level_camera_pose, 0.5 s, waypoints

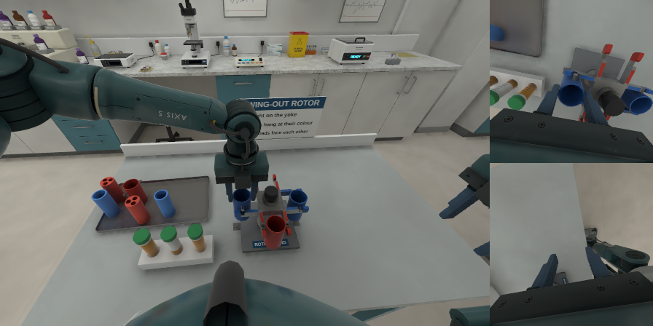R 369 287 153, 0 100 0, 8 0 -100, 53. L -8 371 290, 0 100 0, 100 0 8, 45. Base. Camera 521, 0 67 74, 100 0 0
R592572288500600500508500400053 L498593322500600500600500508045 B500500500

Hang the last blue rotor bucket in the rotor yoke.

L498597322500600500600500508055 B499500500
